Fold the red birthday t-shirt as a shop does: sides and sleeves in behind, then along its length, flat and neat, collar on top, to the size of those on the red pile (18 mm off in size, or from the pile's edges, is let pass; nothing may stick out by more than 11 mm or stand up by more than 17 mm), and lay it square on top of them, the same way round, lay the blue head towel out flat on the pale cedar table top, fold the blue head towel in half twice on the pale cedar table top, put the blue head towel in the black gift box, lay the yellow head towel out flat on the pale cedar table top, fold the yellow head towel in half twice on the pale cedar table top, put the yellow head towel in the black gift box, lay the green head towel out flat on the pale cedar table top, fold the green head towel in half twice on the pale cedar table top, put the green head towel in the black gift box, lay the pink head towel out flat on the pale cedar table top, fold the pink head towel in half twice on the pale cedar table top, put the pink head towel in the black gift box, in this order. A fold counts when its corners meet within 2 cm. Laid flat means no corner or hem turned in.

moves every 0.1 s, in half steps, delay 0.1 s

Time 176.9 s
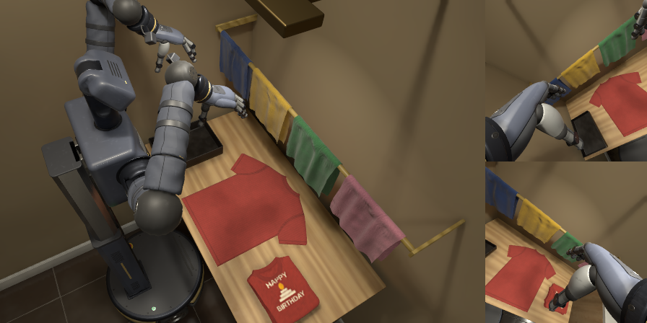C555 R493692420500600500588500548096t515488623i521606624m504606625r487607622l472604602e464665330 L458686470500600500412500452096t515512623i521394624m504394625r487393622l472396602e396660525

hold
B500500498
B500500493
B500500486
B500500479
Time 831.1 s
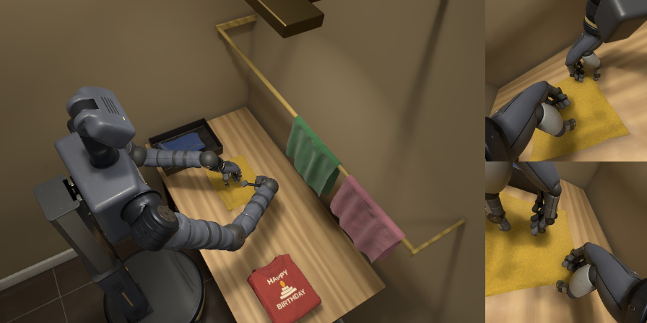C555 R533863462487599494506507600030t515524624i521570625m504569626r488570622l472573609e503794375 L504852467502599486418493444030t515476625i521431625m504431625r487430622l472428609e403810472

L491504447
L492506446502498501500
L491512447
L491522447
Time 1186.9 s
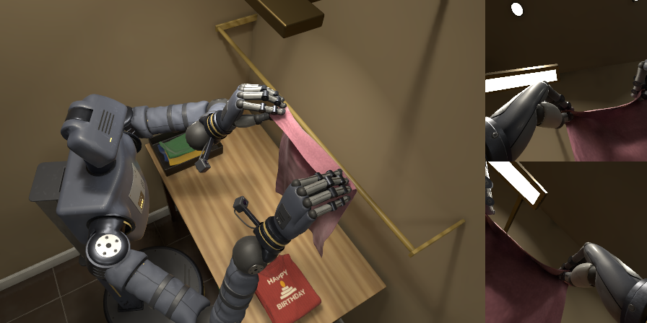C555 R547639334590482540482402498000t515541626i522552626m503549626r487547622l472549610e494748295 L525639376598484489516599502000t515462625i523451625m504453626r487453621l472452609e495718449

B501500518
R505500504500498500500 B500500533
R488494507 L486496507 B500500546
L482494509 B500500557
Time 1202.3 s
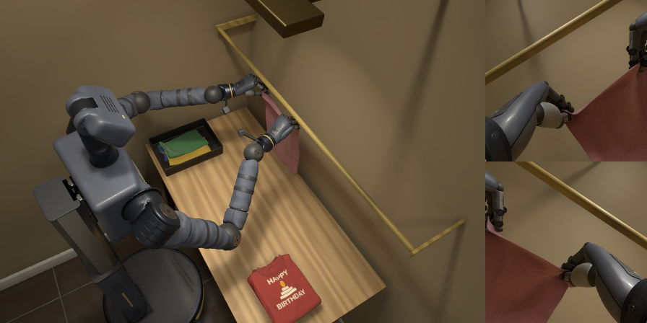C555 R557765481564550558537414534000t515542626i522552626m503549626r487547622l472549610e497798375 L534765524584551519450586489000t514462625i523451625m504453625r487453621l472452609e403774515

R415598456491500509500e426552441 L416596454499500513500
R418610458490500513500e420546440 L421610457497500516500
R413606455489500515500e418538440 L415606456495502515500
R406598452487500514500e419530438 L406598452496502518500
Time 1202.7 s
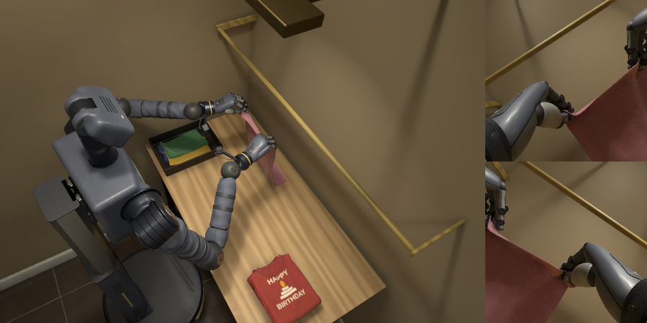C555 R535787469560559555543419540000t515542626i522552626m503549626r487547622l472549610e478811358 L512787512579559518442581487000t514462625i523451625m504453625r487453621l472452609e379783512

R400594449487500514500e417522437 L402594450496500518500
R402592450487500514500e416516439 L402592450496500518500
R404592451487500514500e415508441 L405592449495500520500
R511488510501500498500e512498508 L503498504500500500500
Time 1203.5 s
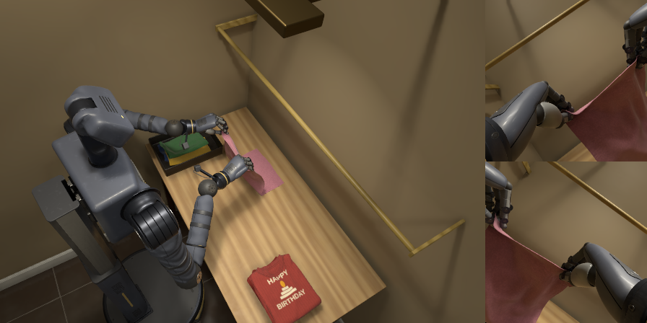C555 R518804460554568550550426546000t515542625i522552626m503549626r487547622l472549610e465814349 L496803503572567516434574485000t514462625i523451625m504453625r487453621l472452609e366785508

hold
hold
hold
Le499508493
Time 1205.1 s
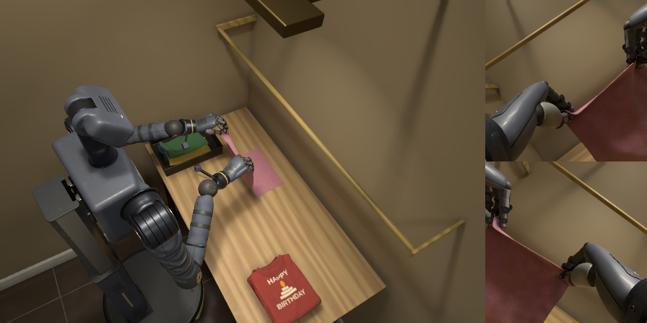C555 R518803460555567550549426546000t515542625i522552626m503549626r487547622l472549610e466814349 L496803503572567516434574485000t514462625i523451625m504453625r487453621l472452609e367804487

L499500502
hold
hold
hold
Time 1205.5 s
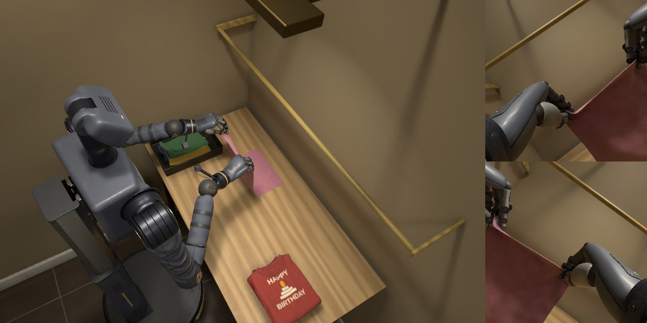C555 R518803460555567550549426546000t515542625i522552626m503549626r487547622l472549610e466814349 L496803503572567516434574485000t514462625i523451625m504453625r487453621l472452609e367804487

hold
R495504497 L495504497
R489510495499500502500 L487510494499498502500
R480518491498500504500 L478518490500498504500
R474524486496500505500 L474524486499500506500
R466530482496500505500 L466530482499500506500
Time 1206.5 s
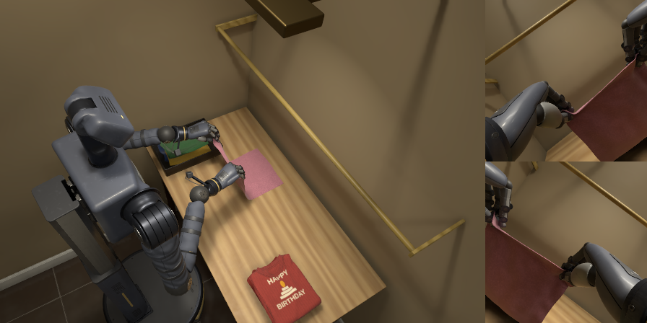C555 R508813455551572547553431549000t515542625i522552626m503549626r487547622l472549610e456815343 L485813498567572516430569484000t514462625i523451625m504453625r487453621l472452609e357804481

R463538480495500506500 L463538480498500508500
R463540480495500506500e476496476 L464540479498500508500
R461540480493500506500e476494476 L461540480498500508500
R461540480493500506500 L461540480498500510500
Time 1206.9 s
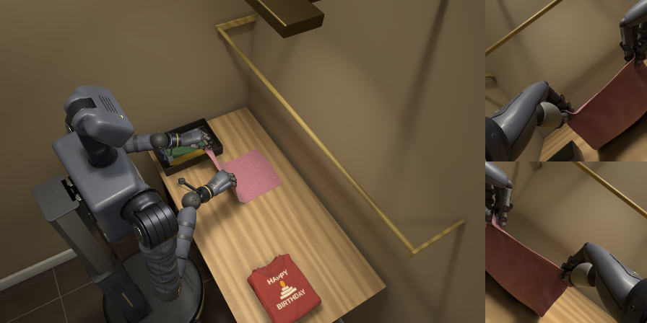C555 R498822450547577544557436552000t515542625i522552626m503549626r487547622l472549610e448814337 L476822493563577515425564483000t514462625i523451625m504453625r487453621l472452609e347803474

R462540482495500506500 L463540480498500510500
R462540482495500506500 L463540480498500508500
R463540480492500507500 L463540480498500508500
R463540480492500507500 L463540480498500510500
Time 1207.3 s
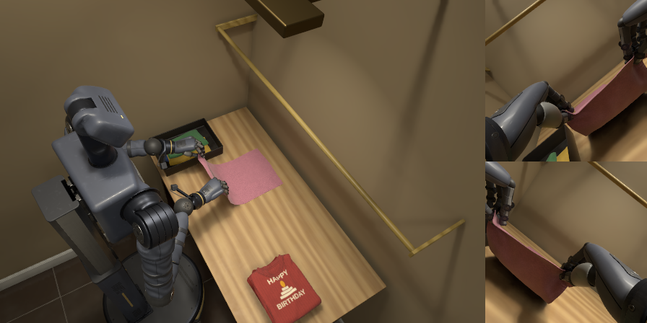C555 R491830446544580541559440554000t515542625i522552626m503549626r487547622l472549610e443813334 L469830489558580514422560482000t514461625i523451625m504453625r487453621l472452609e342802471

R463540480495500506500 L463542480498500510500
R461542480495498506500 L463542480498500508500
R461540480495498506500 L463540480499500506500
R463540480496500505500e482492483 L463540480499500506500
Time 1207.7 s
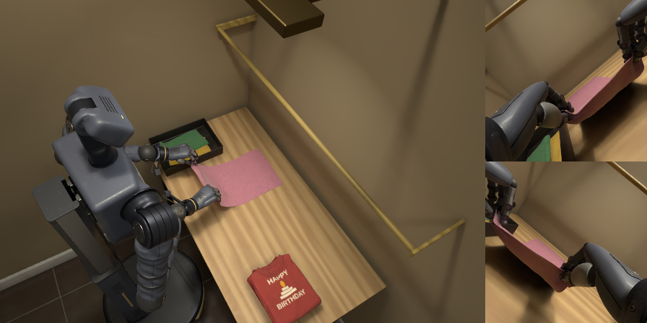C555 R482840441539584537562446557000t515542625i522552626m503549626r487547622l472549610e436810329 L459840484553584512418554481000t514461625i523451625m504453625r487453621l472452609e335800465

R463540480496500505500 L461540480498500508500
R461542480495500506500 L461540480498500508500
R461540480495500506500 L463540480497500507500
R461540480496500505500 L461540480497500505500
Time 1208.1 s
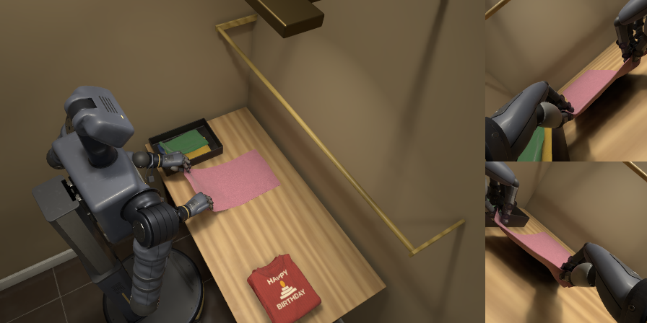C555 R475848438536587534564450559000t515542625i522552626m503549626r487547622l472549610e433809326 L452847480549587511415550481000t514461625i523451625m504453625r487453621l472452609e331798461

R463538480496500505500e497494488 L461538480499500506500
R466534482496500505500e507496490 L466534482499500506500
R474528486496500503500e512498493 L472528485499500506500
R479522488496500503500e507498494 L479522488
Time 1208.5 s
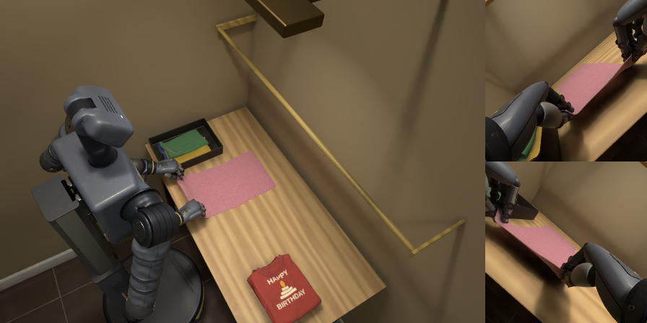C555 R466856433533589532565454560000t515542625i522552626m503549626r487547622l472549610e431807324 L444856476545589510413546480000t514461625i523451625m504453625r487453621l472452609e328796456

R486514491e502500496 L485514493499500502500
R491508496 L493508497499500502500
R496502498499500502500
hold
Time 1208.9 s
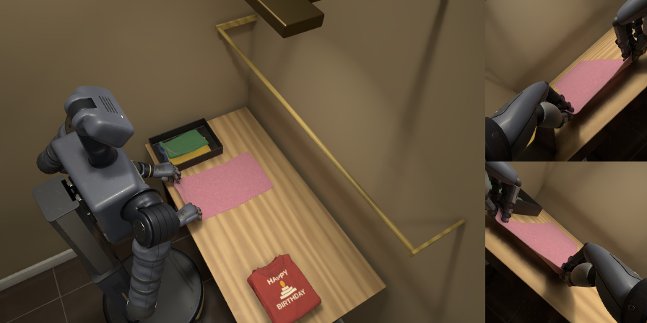C555 R463859432532590530566456561000t515542625i522552626m503549626r487547622l472549610e432807323 L440859474543590510412544480000t514461625i523451625m504453625r487453621l472452609e326795454

hold
hold
hold
R498500499 L497500501
R498502499 L496502500
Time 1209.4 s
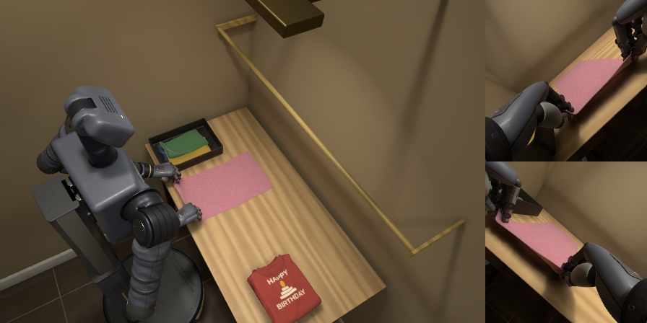C555 R463859431532590530566456561000t515542625i522552626m503549626r487547622l472549610e431807323 L440859474543590510412544480000t514461625i523451625m504453625r487453621l472452609e326795454

R496506498 L495504497
R495506497 L495506497
R491508496501500498500 L493508497
R492508494 L493510497
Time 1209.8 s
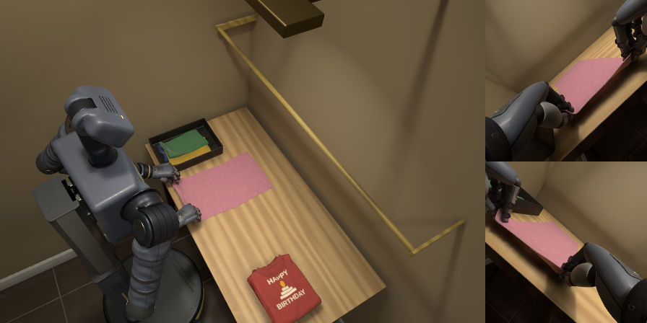C555 R462860431532590530566456561000t515542625i522552626m503549626r487547622l472549610e431807323 L439860474543590510412544480000t514461625i523451625m504453625r487453621l472452609e326795453

R492508494498500499500 L493508497
R493508497 L493506497
R495506497 L495504497
L496504498
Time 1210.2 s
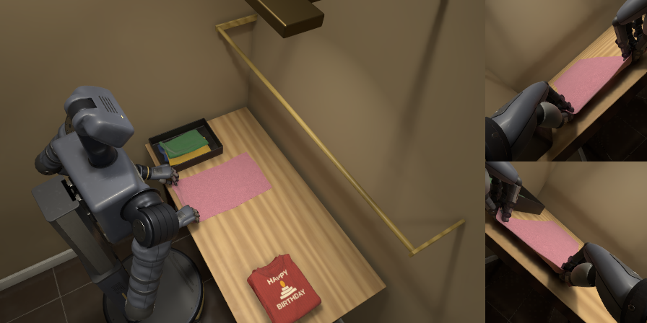C555 R460862430533590530566456561000t515542625i522552626m503549626r487547622l472549610e430807323 L438862473543590510412544480000t514461625i523451625m504453625r487453621l472452609e325795452

R499502497
hold
hold
R500500500
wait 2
R502498501t502520492 L502500501
R503498504t502514494i498490496m501497497r500502500l500503500 L504498502t502485494i498506497m500502498r500497501l500497500
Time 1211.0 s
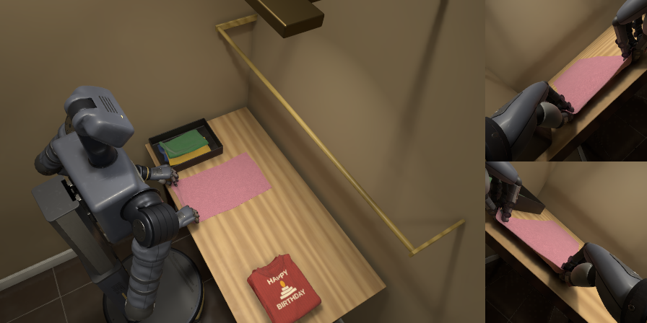C555 R460862430532590530566456561000t515542625i522552626m503549626r487547622l472549610e430807323 L438862473543590510412544480000t514461625i523451625m504453625r487453621l472452609e325795452

R505498504t501506497i499495498m501500498r500504500l500504500 L506498501t501492497i498501499m500498499r500495501l500496500
R505498504t500492499i499507499m501511500r500510500l500512500 L506496501t501504499i499487501m500488500r500489500l500489500
R505496504t500498500i499501499m500504500r500505500l500505500 L506496501t501500500i499495500m500493501r500494500l500494500
R505496504t501489499i499509498m500512499r500511500l500509500 L505496503t501510500i499488499m500486500r500492499l500489500
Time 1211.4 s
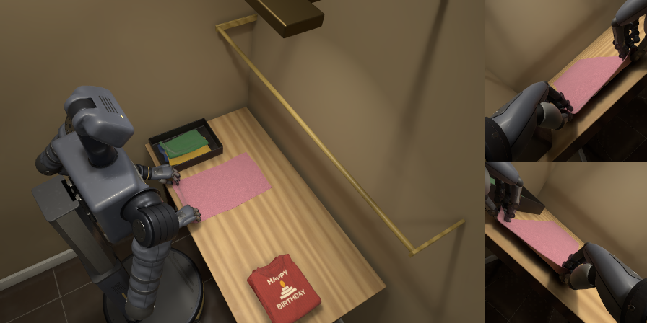C555 R461862431532590529566456561002t515539624i521556625m504556626r487555622l472558610e431807323 L439861473543590510412544480003t515462624i521443626m504444625r487444621l472443609e326795452

R504496502t500495500i500504500m500503499r500505500l500504500 Lt500504500i499497499m500495500r500495500l500495500
R502496501502502501500t500490500i500509500m500509500r500509500l500509500 L502498501t500509500i500492500m500492500r500490500l500493500
Rt500496500i500504500m500503500r500505500l500505500 L500496500t500504500i500497500m500498500r500494501l500495500
R498498499500500500500t500493500i500507500m500507500r500508500l500508500 L498496499t500507500i500493500m500494500r500492500l500492500
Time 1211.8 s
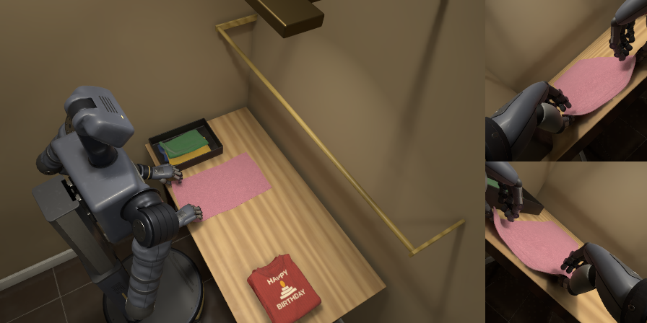C555 R461861431532590530566456560019t515530624i521563625m504564625r487563622l472565610e430807324 L439861473543590510412544480019t515470624i521436625m504436625r487436622l472435609e326795453

R497498496t500497500i500503500m500503500r500504500l500504500 L496498498t500503500i500497500m500497500r500497500l500495500
R495496496t500494500i500506500m500507500r500506500l500507500 L496498498t500506500i500494500m500494500r500494500l500493500
R495496496t500496500i500503500m500503500r500503500l500504500 L495496497t500504500i500497500r500497500l500497500
R494498495t500494500i500506500m500506500r500506500l500506500 L492496498t500506500i500494500m500494500r500494500l500494500
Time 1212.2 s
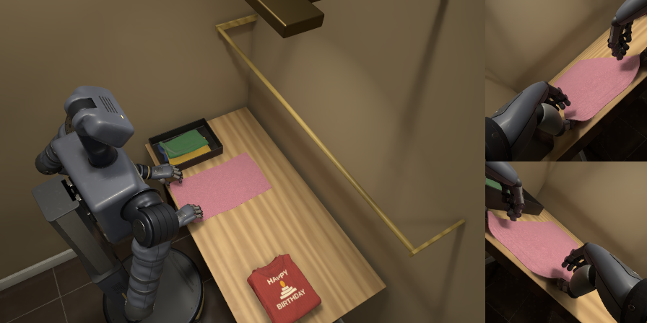C555 R461860431532590530566456561028t515525624i521568625m504569625r487569622l472571610e430807323 L438861473543590510412544480028t515475624i521431625m504431625r487430622l472428610e326795452

R493498492m500503500r500504500l500503500 L488496497i500497500m500497500r500497500l500497500
R488496488t500496500i500504500m500504500r500504500l500503500 L482498496t500504500i500496500m500497500r500496500l500496500
R483496485 L478498496m500498500
R481496484 L478496496
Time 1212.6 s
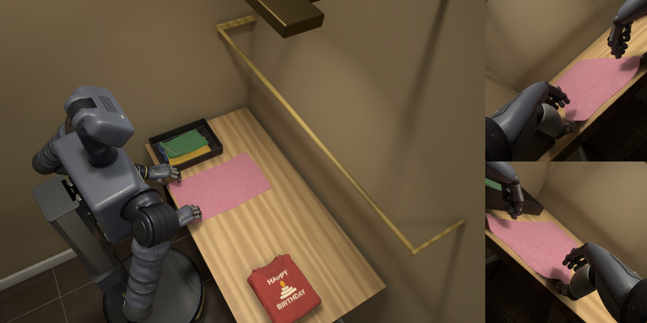C555 R458860428532590530566456561039t514520624i521574625m504574625r487575622l472576610e429805321 L435860472543590510412544480039t514480624i521426625m504426625r487425622l472423610e323792451

R484494486 L480492495
R491488491 L488488497
R499482497 L496482498
R500478500 L500478500
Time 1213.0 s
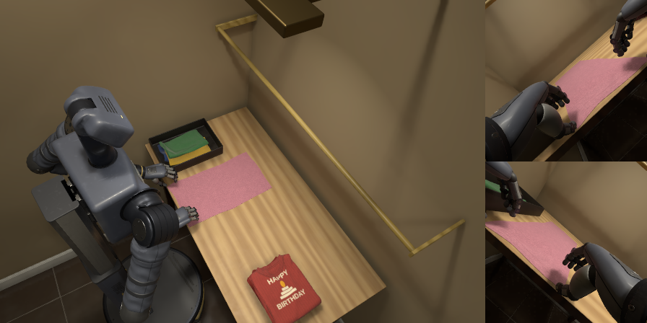C555 R456857426532590530566456561040t514519624i521574625m504574625r487575622l472576610e428804319 L432857472543590510412544480040t514481624i521425625m504426625r487425622l472423610e320790450

R500476500 L500476500
R500480500 L500480500
R500486500 L500486500
L500492500
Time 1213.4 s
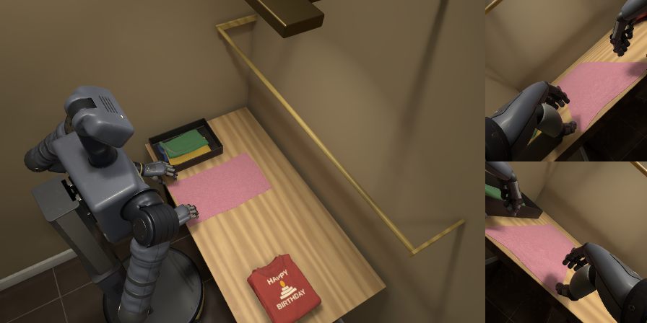C555 R456853426532590530566456561040t514519624i521574625m504574625r487575622l472576610e427803318 L432853472543590510412544480040t514481624i521425625m504426625r487425622l472423610e319788451

R502498501
hold
hold
hold
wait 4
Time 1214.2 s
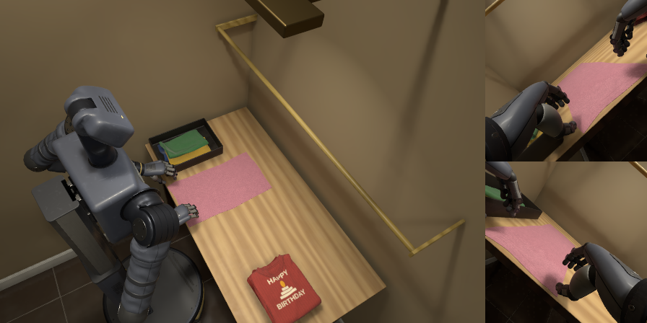C555 R456853426532590530566456561040t514519624i521574625m504574625r487575622l472576610e427803318 L432853472543590510412544480040t514481624i521425625m504426625r487425622l472423610e319788451

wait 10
R499504497l500501500 L501504498
R499508497499500502500t501499500i500501500m500501500r500501500l500502500 L503510495t501501500i500499500m500499500r500499500l500499500
R500514496496502503500 L502516492498500504500
R502518496496502503500t500498500i500502500m500502500r500502500l500502499 L502520490t500502500i500498500m500498500r500499500l500498500
R502524496496500505500t500498500 L502526490497498505500r500499500
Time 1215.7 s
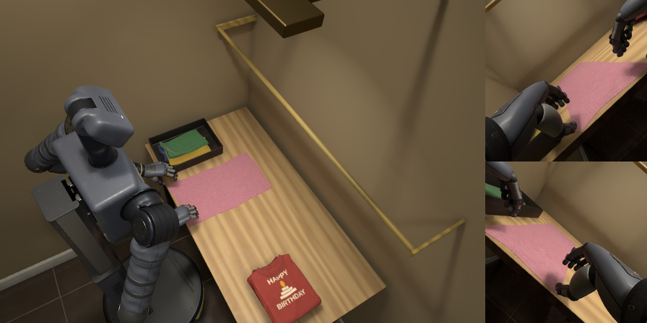C555 R456855426531591528567458561041t515519624i521575625m504575625r487576622l472578610e427803318 L432855470541591509412542480041t515481624i521425625m504425625r487424622l472422610e320789450

R501528498495500506500t500498500i500502500m500502500r500502500l500502500 L502530490498498508500t500502500r500498500
R499530497496502505500l500501500 L502530492499498506500m500499500r500499500
R501532498496502503500 L500530496498498504500
R501530498 L500528500499500502500
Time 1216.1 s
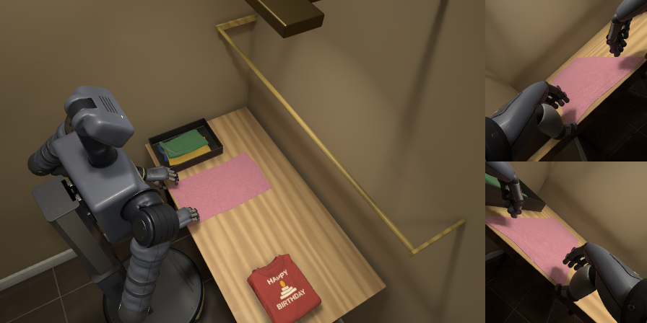C555 R456860425529592525569462562045t515517624i521577625m504577625r487578622l472580609e427804319 L432861469538592509410539478044t515483624i521423625m504423625r487423622l472421610e322791448

R500524500499500502500 L500526500
R500518500 L500520500
R500512500 L500512500
R500506500 L500506500
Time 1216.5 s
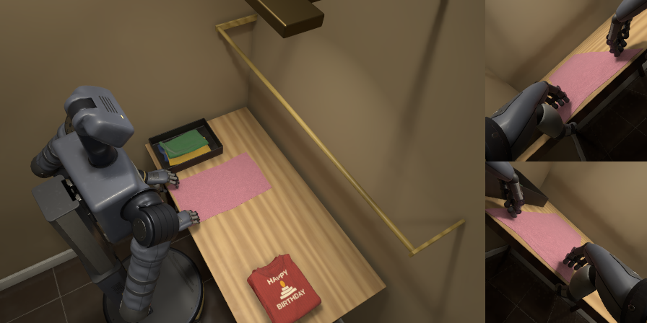C555 R456866425528593524569463562045t515517624i521577625m504577625r487578622l472580609e427805321 L432866469537593508410538478045t515483624i521423625m504423625r487423622l472421610e324794448

hold
hold
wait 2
R500502500 L500502500
R500504500
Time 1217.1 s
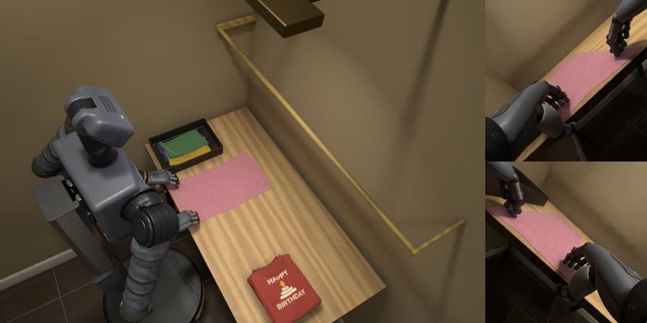C555 R456867425528593524569463562045t515517624i521577625m504577625r487578622l472580609e427805321 L432867469537593509410538478045t515483624i521423625m504423625r487423622l472421610e324794448

R500504500 L500502500
R500504500 L500502500
R500506500
R500504500 L500502500
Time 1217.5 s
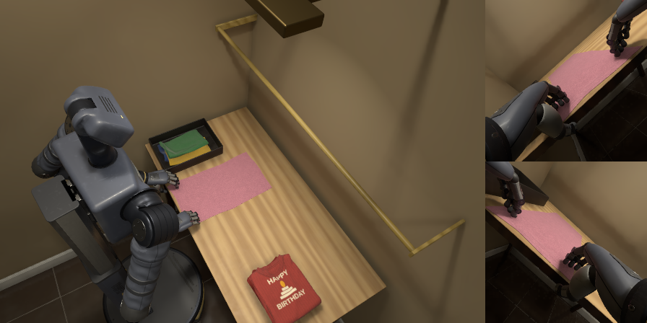C555 R456867425528593525569463562046t515517624i521577625m504578625r487578622l472580609e427805321 L432867469537592509410538478045t515483624i521423625m504423625r487423622l472421610e324794448

Rm501499501
L500502500
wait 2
R498504499500498500500t500503500i500499500m500499500r500495500l500495500 Lt500497500i500501500r500505500l500505500
R498504499502498501500t500507499i500497500m500498500 L499502497t500492499i500503500m500502500
R496504498503498499500t500501500i500499500m500499500 L497502496501498498500t500498500i500500501m500501500
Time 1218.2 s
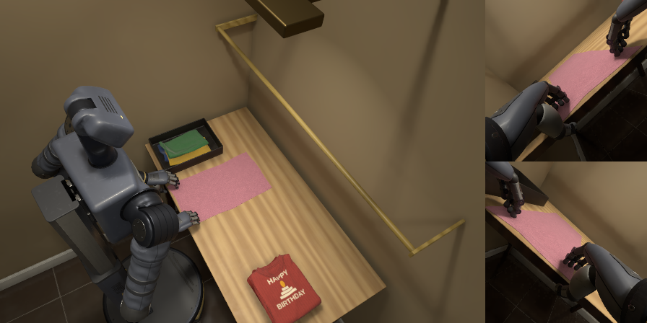C555 R456867425529592525569462562044t515518624i521577625m504578625r487575622l472577609e428805321 L432867469537592509410538478044t515482624i521424625m504422625r487425622l472424610e324794447

R495502497504500497500t500505500i500497500m500497500r500497500l500498500 L495502496502498496500t500495499i500503500m500503500r500502500l501502500
R493502497504500495500t500501500r500499500 L495500497502500496500t500500501i500503500l501500500
R495502497505500494500t500503500i500496500m500495500r500498500l500498500 L495500497503500495500t500498501i500506500m500505500r500502500l500502500
R495502497506500492500i500496500m500495500 L495502497502500492500m500505500
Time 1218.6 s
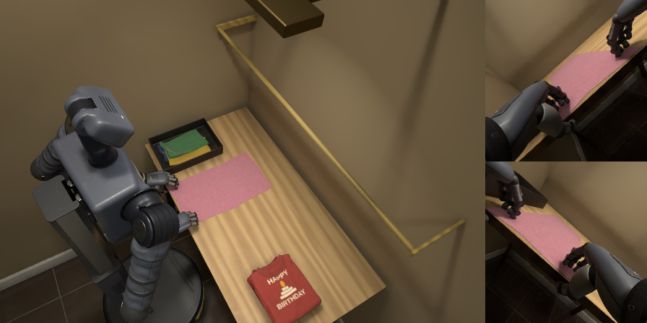C555 R455867425531591528568458560038t515522624i521574625m504577625r487572622l472574609e428805320 L432867468539591510411541478037t515478624i521427625m504424625r487428622l473426610e324793444

R495502497506500492500t500503500i500496500m500495500r500497500l500497500 L495502496502500492500t500497500i500505500m500505500r500503500l500503500
R495504497508500493500i500497500m500495500 L495502496502500490500m500505500
R495504497508500493500t500503500i500496500m500495500r500497500l500497500 L495502496503500488500t500496500i500504500m500505500r500503500l500503500
R493504497509500491500m500494499 L495502497503500488500t500497500m500505500
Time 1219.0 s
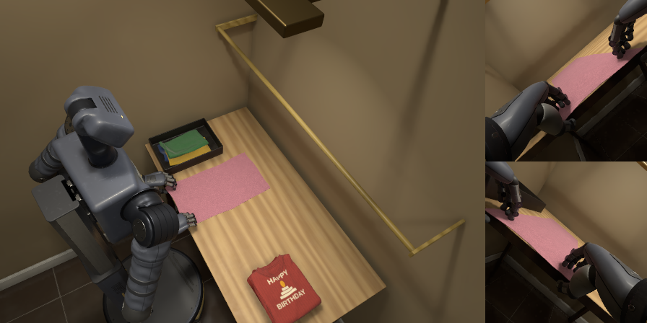C555 R454867424537587533565451558031t515525624i521570625m504573626r487569622l472571609e430805320 L431867467546588512415548479030t515475625i521431626m504429626r487431622l473429610e324793441

R493502497509500491500t500503500i500496500m500494499r500497500l500497500 L495504497503500488500t500495499i500503499m500501499r500505500l500505500
R492504498510500489500m500494499 L493504497502500486500t500498500i500503500m500504500r500502500l500502500
R495504497510500489500m500499500r500496500l501496500 L494502495503500484500t500496499i500503499m500502499r500505500l500505500
R495502497509498491500i500497500m500497500r500498500l501498500 L495502497504500486500t501491498i500506499m500503500
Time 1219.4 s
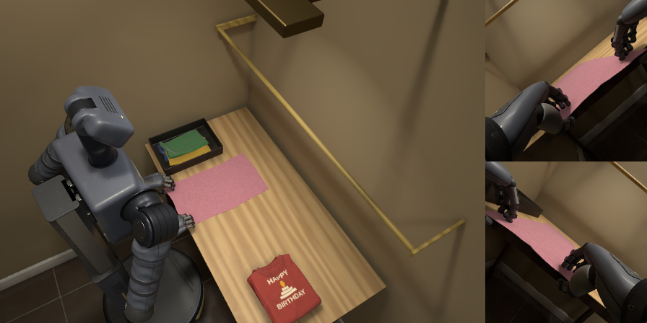C555 R453867424543582538561443555025t515527624i521567625m504568625r487566622l472568609e431806321 L430868467553583513419555480024t515471624i521433625m504431625r487435622l472433610e324793438

R496502498508498493500t500502500m500499500r500496500l500496500 L496502498502500490500t501484495i500509497m500505498r500504500l500504500
R497500501504500495500t500509498i500494499m500497499l500497500 Li500509498
Rt500501500i500498500m500499500 Lt501491497m500504499
Rt500506499i500495499m500497500r500497500l500498500 Lt500499500i500504499m500501500r500501500l500501500
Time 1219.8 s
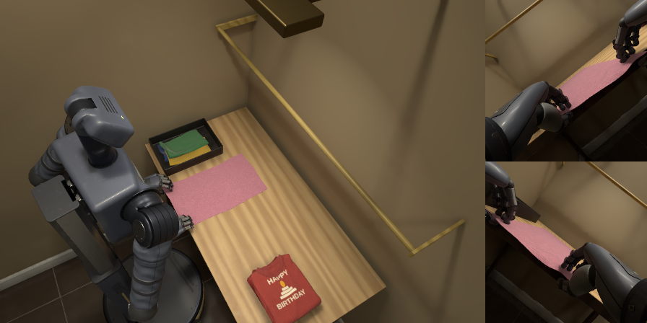C555 R452867424547577543557436552017t515533623i521564625m504566625r487562622l472564609e433807322 L429867466560579515424562481006t516459621i521439624m504436624r487439622l472437610e325794436

R500502500t500498501i500499500m500500501r500499500l500499500 Lt499504502i500501500m500499501r500501500l500502500
Rt500504499i500496499m500499499r500498500l500498500 Li500502500m500500501r500502500
Rt500506499i500494499m500498499r500498500l500498500
Rt500504499i500495499 Lt500502501r500502500l500501500
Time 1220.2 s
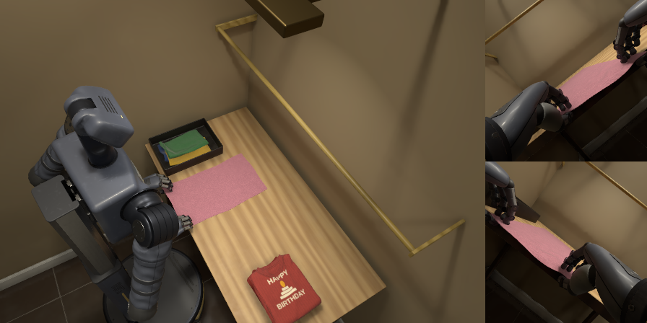C555 R452867424547577543557436552015t515534623i521563625m504565625r487560622l472562609e433807322 L429867466560579515424562481008t516461622i521440625m504437625r487441622l472439610e325794436

Rt500500501i500496499m500499500 Lt500502501i500501500l500502500
Rt500497501r500498500l500499500 Lt500502501r500502500
Rt500497501 Lt500502500
Rm500499500l500498500 Lt500502500
Rt500501499i500496499 L500502500
R498500499t500505499i500495499m500498500 L500500500i500500501m500501500r500500499l500499500
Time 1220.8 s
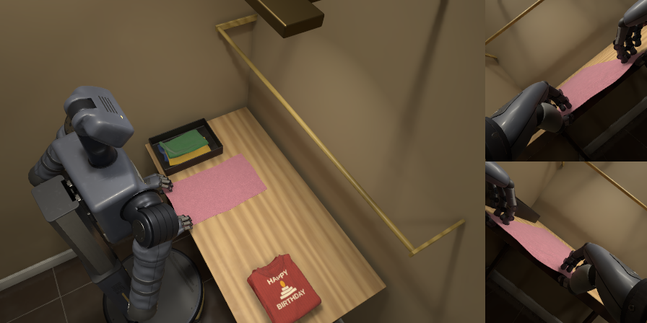C555 R452867424547577543557436551013t515535624i521561625m504563625r487559622l472559609e433807322 L429867466560579515424562481012t515465623i521440625m504437625r487442622l472441610e325794436

R498498499t501508498i500493499m500497500 L499498497t500500501i500501501m500504500r500499499l500497500
R498498499t501512496i499491498m500496499 L499496497t500497500i500501500m500501500r500501500l500500499
R498496499t501511496i499491497m500496499r501498500l500499500 L499494497t501490497i499506498m500503499r500502500l500502500
R496496498t500507498r501497500 L498494499t501483494i499509496m500504498r500503500l500503500
